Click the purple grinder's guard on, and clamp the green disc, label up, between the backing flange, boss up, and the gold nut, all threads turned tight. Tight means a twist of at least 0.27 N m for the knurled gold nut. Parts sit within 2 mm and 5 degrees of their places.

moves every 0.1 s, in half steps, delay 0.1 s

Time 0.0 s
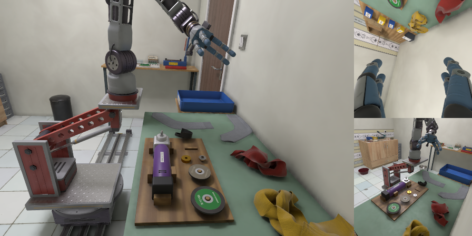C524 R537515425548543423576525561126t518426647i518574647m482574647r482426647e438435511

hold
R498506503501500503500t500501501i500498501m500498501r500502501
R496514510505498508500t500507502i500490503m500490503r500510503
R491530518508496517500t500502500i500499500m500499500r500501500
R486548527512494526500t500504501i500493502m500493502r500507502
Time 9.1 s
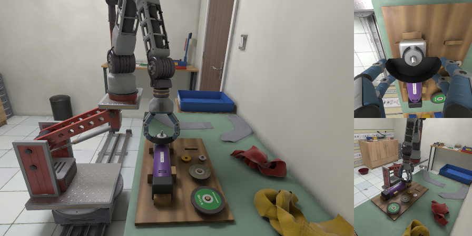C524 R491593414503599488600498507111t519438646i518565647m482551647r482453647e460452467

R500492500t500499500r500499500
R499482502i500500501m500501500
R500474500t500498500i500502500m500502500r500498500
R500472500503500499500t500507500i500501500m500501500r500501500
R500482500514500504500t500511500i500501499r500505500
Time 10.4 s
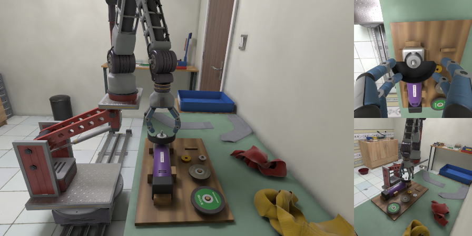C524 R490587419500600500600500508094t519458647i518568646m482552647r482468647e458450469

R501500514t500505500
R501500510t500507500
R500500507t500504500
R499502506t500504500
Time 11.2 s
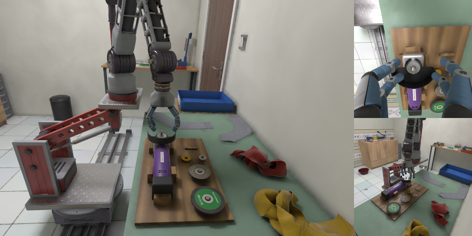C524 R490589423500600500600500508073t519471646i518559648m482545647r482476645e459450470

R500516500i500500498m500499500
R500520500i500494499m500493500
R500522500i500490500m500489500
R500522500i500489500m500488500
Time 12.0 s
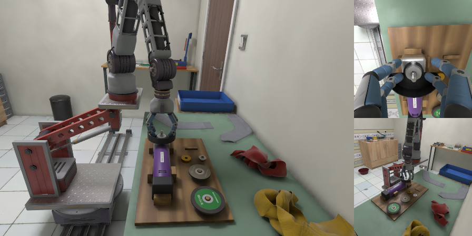C524 R490595423500600499600500508058t519469647i518543647m482534646r482469646e461453467

R500526500t500502500i500498500r500502500
R500528500t500509498i500490499m500487498r500513498
Rt500516496i500482496m500477495r500522495
Rt500515496i500479495m500475494r500524494
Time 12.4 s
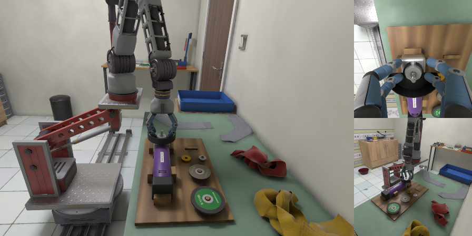C524 R491595423500600498600500508044t519474646i518534646m482532645r482470645e461453467

Rt500492502i500501501m500500502r500497503
Rr500494504
Rm500505503r500493504
Rm500506504r500491505
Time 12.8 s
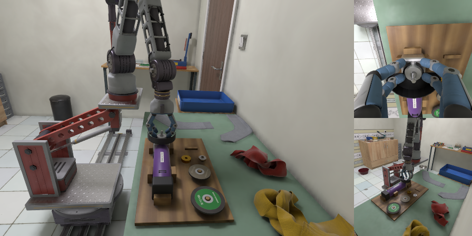C524 R490596423500600498600500508041t519471647i518528646m482527644r482474644e462453466

R499520502m500507504r500490505
R499510502m500508505r500489506
R499496502504502500500m500509504r500488505
R502472501503506499500m500510504r500487505
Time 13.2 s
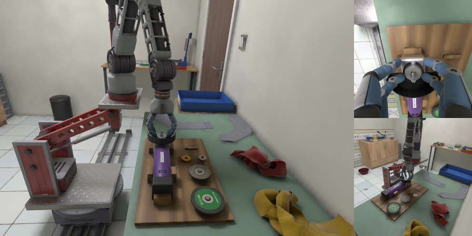C524 R491595423500600499600500508046t519469647i518531647m482527647r482474646e461452467

R506448499499512497500t500502500i500498500m500501500r500496501
R516444493496526495500t500503499i500496499m500491497r500510497
R528458489494544491500t500508498i500489498m500483495r500519495
R540480485491564485500t500502500i500498500m500495499r500506498
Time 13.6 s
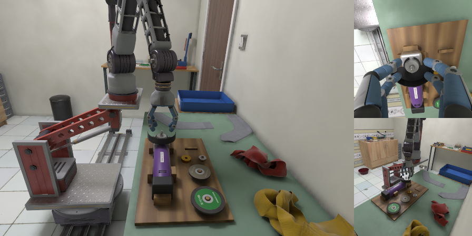C524 R493585422502600497600497493041t519471646i518528646m482529647r482470648e458448473

R547496482489578479500t500499501i500502501m500502501r500499500
R550502479491582476500t500497501m500506501r500494501
R552502480493584472500
R552504480496584469500i500501500
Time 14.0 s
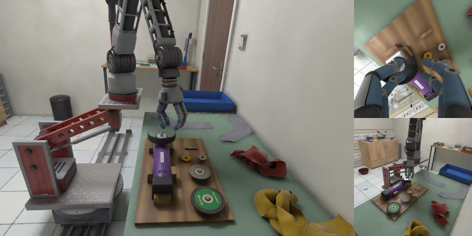C524 R504584417512598485578481440040t519472647i518528647m482528647r482473647e460449474

R552504480498582466500
R550504479500580462500
R550504479504580460500
R548504480506574459500
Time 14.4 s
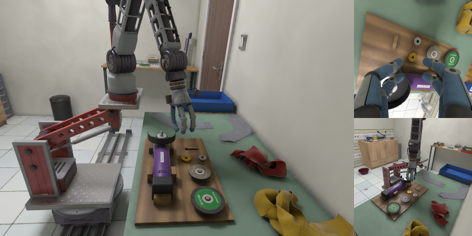C524 R515585412523593473522468408041t519472647i518528647m482529647r482472647e465451473

R544502482508568460500
R540502485509560463500
R536504487508550468500
R533502488508544468500
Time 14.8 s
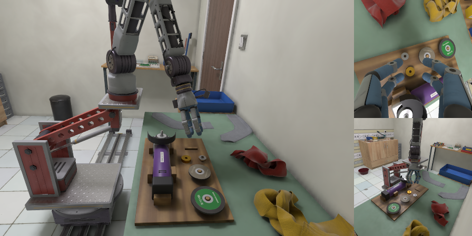C524 R525586408532588464467475409041t519472647i518528647m482529647r482472647e468453471

R532506489509544466500
R533520488512544465500
R531534488513540468500
R520548494508528479500
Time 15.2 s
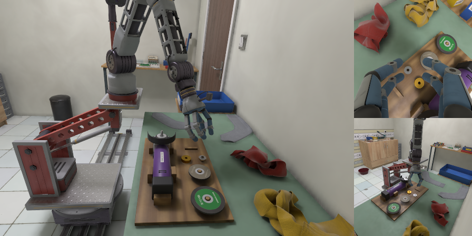C524 R532589405539582458435493425041t519472647i518528647m482529647r482472647e473458468

R511552497503514488500
R504544498
R498528499
hold
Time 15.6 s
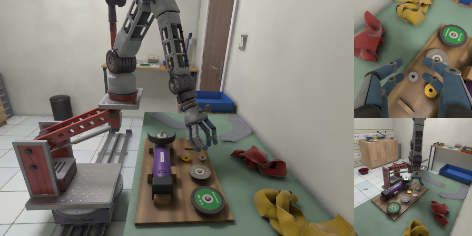C524 R534598404542580456427500431041t519472647i518528647m482529647r482472647e478464463

hold
R500500500
hold
R500506500
R502518501
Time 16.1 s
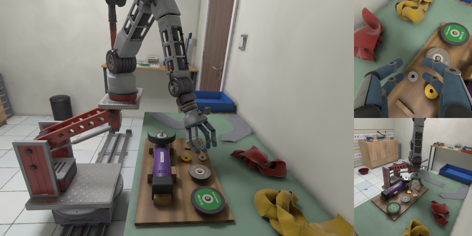C524 R534599404542580456427500431041t519472647i518528647m482529647r482472647e479464463

R502528501
R502534501
R502532501
R500528500
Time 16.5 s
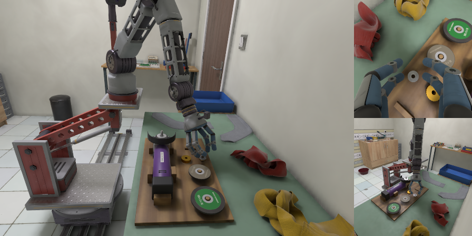C524 R534605405542580456427500431041t519472647i518528647m482529647r482472647e482469460

R500520500t500503500i500497500m500497500r500503500
R500512500t500506500i500493500m500494500r500507500
R500504500t500509500i500490500m500491500r500510500
Rt500505500i500495500m500490500r500506500
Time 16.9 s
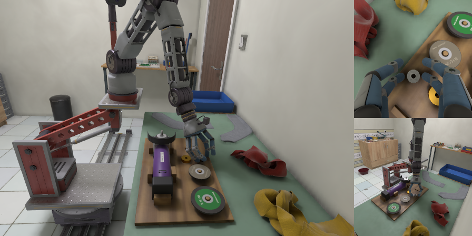C524 R534609405542580456427500431033t519476647i518525647m482525647r482475647e483471458

Rt500505500i500494500m500495500r500506500
Rt500501499i500498499m500499499r500502499
Rt500504499i500493498m500494498r500508498
Rt500507497i500490496m500489496r500513495
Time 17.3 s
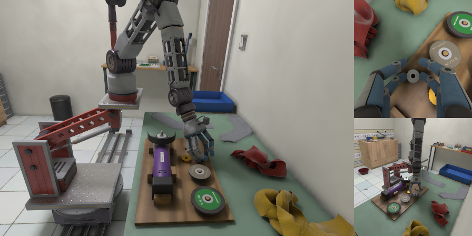C524 R534609405542580456427500431022t519481646i518519646m482521647r482479647e483471458

Rt500508497i500488496m500486495r500514495
Rr500514495
Rt500502499i500496498
hold
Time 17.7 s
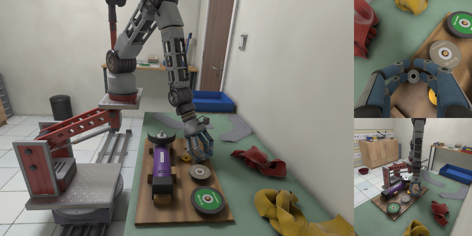C524 R534609405542580456427500431003t519489643i518507642m482520646r482481646e483471458

R500498500
R500490500i500500501
R498476499
R496452500
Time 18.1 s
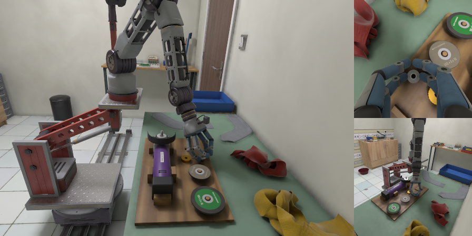C524 R534607405542580456427500431002t519489643i518507642m482520646r482481646e482469459

R490430501
R482410503
R469410504502502501500
R449428506500506500500
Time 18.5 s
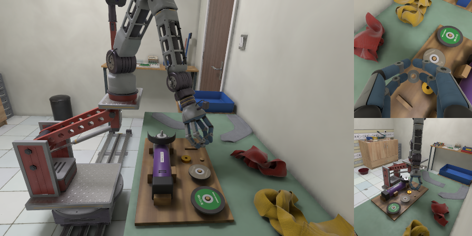C524 R530589405541580456427500432002t519489643i518507643m482520646r482481646e472457468

R428456510500510500500
R409482510500514500500
R402498510499516502500
R405506510499516502500
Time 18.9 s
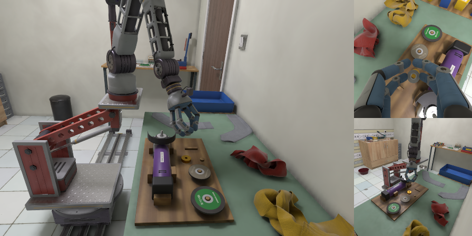C524 R512583407537580452421500439002t519489643i518507643m482520646r482481646e461449473

R419506509502514501500
R443504505502510501500
R467502503500506500500
R486502503500504500500
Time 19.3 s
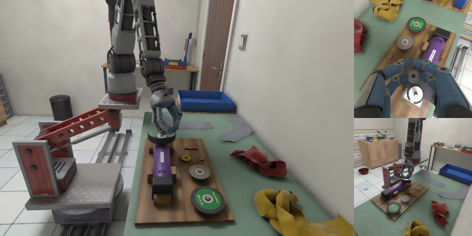C524 R499584409533580450416500445002t519489643i518507643m482520646r482481646e456448473

R496500500
hold
hold
hold
R494502510
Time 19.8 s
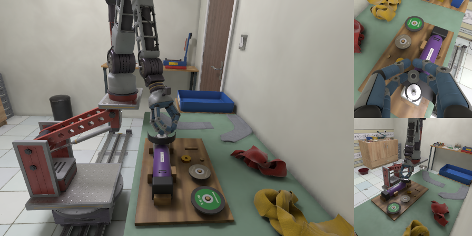C524 R498584409533580450416500446002t519489643i518507643m482520646r482481646e456448473

R486502522
R480504532
R477508537
R481510531
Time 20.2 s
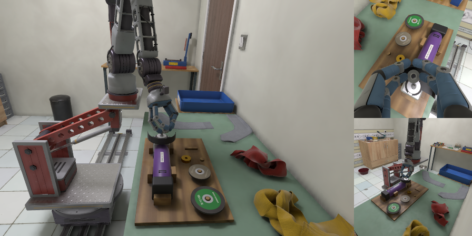C524 R495585414533580449416500446002t519489643i518507643m482520646r482481646e455446475

R488510519
R495506509
hold
hold
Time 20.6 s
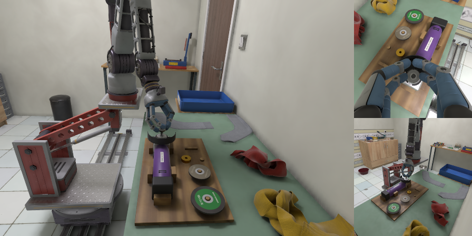C524 R492586417533580449416500446002t519489643i518507643m482520646r482481646e455446475

hold
R500500500499498502500
R501502498
R501504498
R500506500
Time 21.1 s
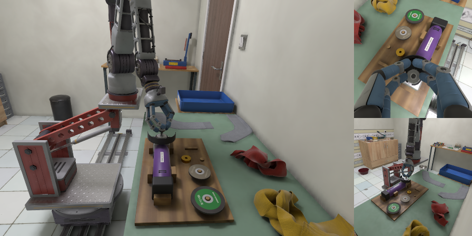C524 R493587417533580449416499445002t519489643i518507643m482520646r482481646e455447475

R499506502
R500506500
R500506500
R500508500
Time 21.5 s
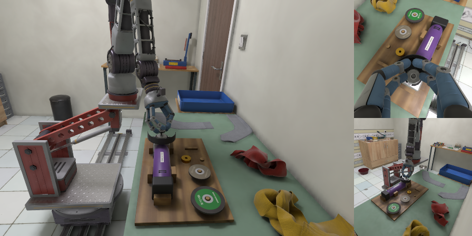C524 R492588417533580449416499445002t519489643i518507643m482520646r482481646e456448473

R500510500
R500512500
R500510500
R500510500
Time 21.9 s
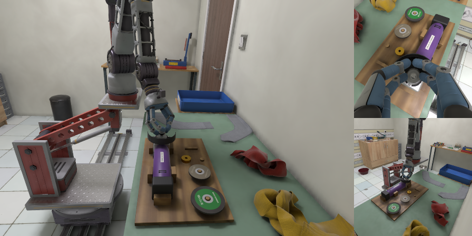C524 R492590417533580449416499445002t519489643i518507643m482520646r482481646e458449471

R500508500
R500508500
R500500500
hold
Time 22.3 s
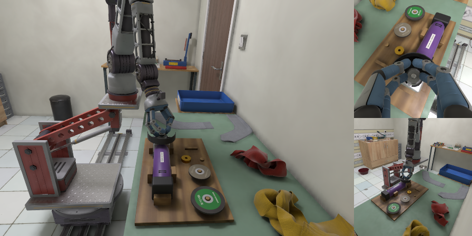C524 R493591417533580449416500445002t519489643i518507643m482521646r482482646e458449470

hold
hold
hold
hold
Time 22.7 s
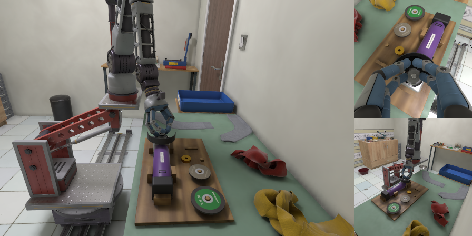C524 R493591417533580449416499445002t519489643i518507643m482521646r482481646e458450470

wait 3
Rt500499501i500501500m500487496r500512496
R500502500t500495502i500507502m500493498r500506498
Rt500488503i500515503m500501500r500497500
Rt500487503i500518504m500505501r500493501
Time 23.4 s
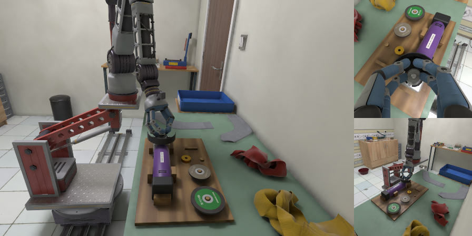C524 R493591417533580449416499445012t519484645i518512644m482521646r482480646e458450470

R500494500m500505500r500493500
R500488500i500508501m500505500
R501482498t500498500m500502500
R505478491502498501500r500499500
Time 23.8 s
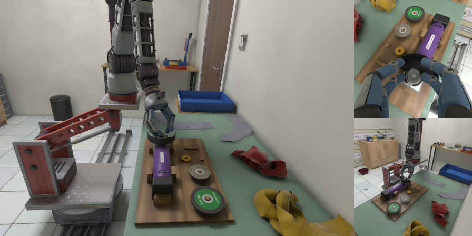C524 R493589417533580449416499445035t519475647i518526647m482526647r482474646e457448472

R515472472505494508500t500496500i500504500m500503500r500497500
R529472450508490514500t500493500i500507500m500507500r500493500
R545482422512482522500t500490500i500510500m500510500r500490500
R556494401515478528500t500489500i500512500m500512500r500488500
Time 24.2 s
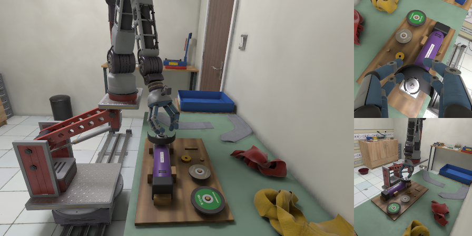C524 R499584407528586457422495438048t519468647i518531647m482532647r482468646e456448473

R560500391517474529500t500488500i500512500m500512500r500488500
R563502391518472528500t500488500i500512500m500512500r500488500
R564502389522472525500t500488500i500512500m500512500r500488500
R563502391520472524500t500489500i500512500m500512500r500488500
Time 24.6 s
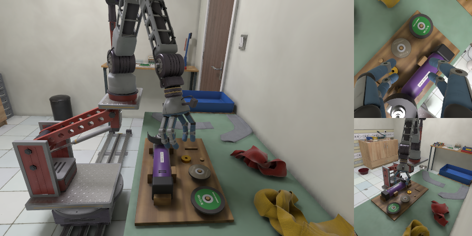C524 R512585383516596475438490422076t519454647i518545647m482546647r482454646e465460458

R557502399520474521500t500489500i500512500m500512500r500488500
R554502409517476518500t500489500i500512500m500512500r500488500
R549506417517478515500t500491500i500510500m500509500r500491500
R542516427514480511500
